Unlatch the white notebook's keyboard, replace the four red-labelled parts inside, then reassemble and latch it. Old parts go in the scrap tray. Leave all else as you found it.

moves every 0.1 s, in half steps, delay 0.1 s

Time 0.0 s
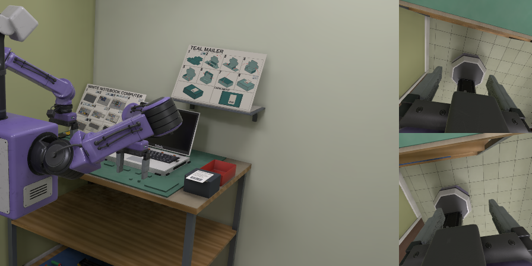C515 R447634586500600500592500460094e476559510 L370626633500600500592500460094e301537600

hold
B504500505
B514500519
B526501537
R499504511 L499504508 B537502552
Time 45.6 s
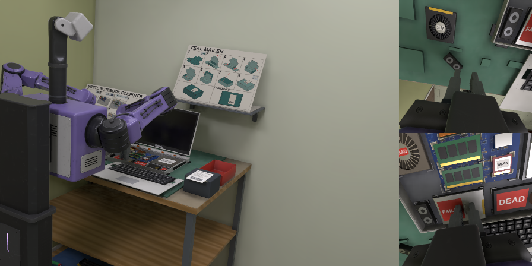C515 R421659700501600500590499456003e467572638 L373645694497600496590501456023e293570695

hold
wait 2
R500482500
R505462498e510486487
R527442493
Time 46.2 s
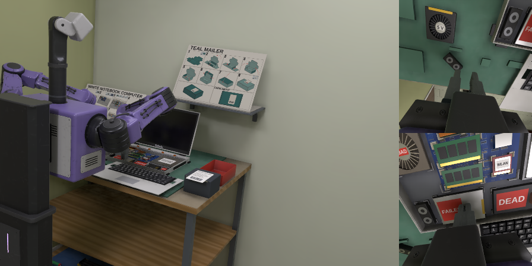C515 R421659700500600499590499456002e467572638 L373645694497600495590501456023e293570695

R556440484
R587456474e560480446
R607476468e570492438
R620490464e573502432
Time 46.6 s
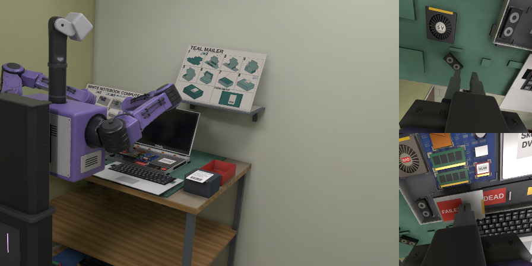C515 R429649698500600500590500456002e473567631 L373645694497600495590500456023e293570695

R624494464e566504431
R624494464e563508430
R625494462e557510429
R625494462e552514429
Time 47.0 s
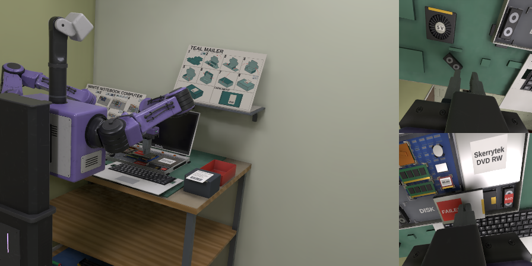C515 R451647691500600500590500456002e486568619 L373645694497600495590500456023e293570695

R625496462e545514430
R622494463500500500500e541518433
R622494463e535518437
R622494463e529518441
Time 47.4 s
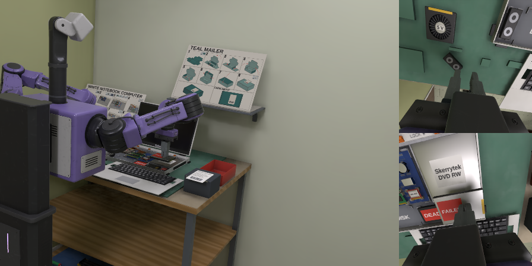C515 R473646685500600500590500456002e494571606 L373645694497600495590500456023e293571695

R624494464e525520445
R624494464e521520450
R622494463e517520457
R622494463e514520465
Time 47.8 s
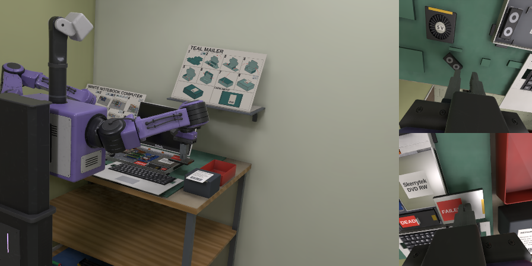C515 R497645678500600500590500456002e500575594 L373645694497600495590500456023e293571695

R618494464
R599496470
R572496478
R541498488
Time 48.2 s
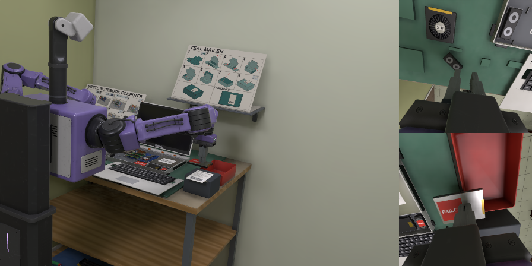C515 R516645672500600500590500456002e502578590 L373645694497600496590501456023e293571695

hold
hold
hold
hold
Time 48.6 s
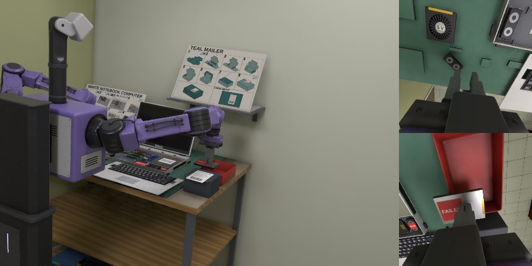C515 R521645671500600500590500456002e502578590 L373645694497600496590501456023e293571695

hold
R497498501
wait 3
R515498496
R530500492
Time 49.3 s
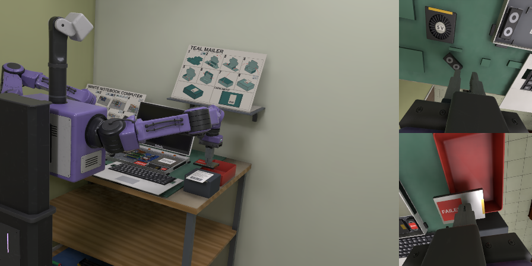C515 R521644671500600500590500456002e502578590 L373645694497600496590501456023e293571695

R547512484
R552526482
R540546485
R520558494e505528502
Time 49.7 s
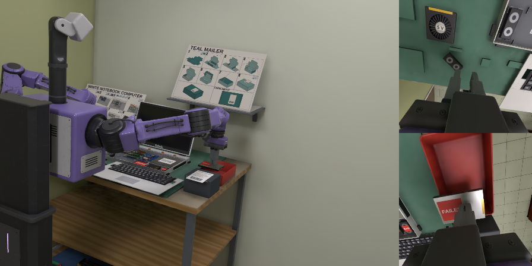C515 R527646669500600500590500456002e502579590 L373645694497600496590501456023e293571695

R505562498
R500556500
R500544500
R498532499500500500514
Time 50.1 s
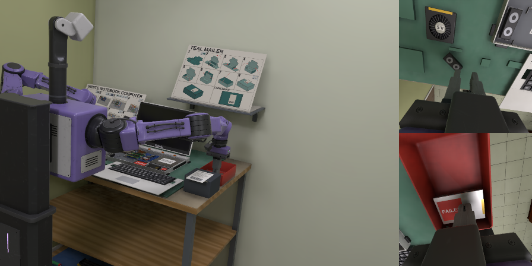C515 R530657668500600500590500456002e503584591 L373645694497600496590501456023e293570695

R500518500
hold
hold
hold
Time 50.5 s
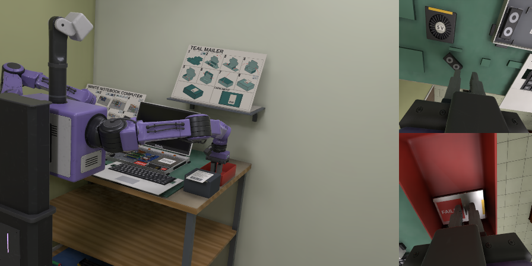C515 R530661668500600500590500456016e503585591 L373645694497600496590501456023e293570695

hold
R500486500 L501502512500486500500
R500468500 L504502526502470501500
R500442500 L507504547502448501500
R500424500 L510506560504432502494e516492503
